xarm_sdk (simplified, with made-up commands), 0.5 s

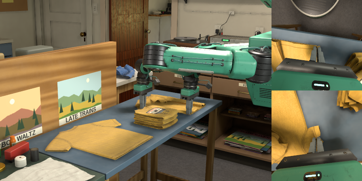R 667 154 14, 0 0 -100, -2 100 0, 5. L 433 96 14, 1 0 -100, 1 100 0, 3. Base. Camera -327 1707 579, 54 -80 -25, -83 -56 1
right.set_servo_cartesian([667.2, 154.3, 14.5, 180.0, 0.0, -179.1])
right.set_gripper_position(36)
left.set_servo_cartesian([433.4, 96.4, 14.4, -180.0, 0.8, 179.3])
left.set_gripper_position(27)
base.move(0.0, 0.0, 0.0)

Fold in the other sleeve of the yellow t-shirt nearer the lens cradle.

right.set_servo_cartesian([667.9, 146.4, 30.0, 175.7, -0.3, -179.5])
right.set_gripper_position(50)
left.set_servo_cartesian([433.4, 92.9, 17.9, -184.9, 0.7, 179.7])
left.set_gripper_position(44)
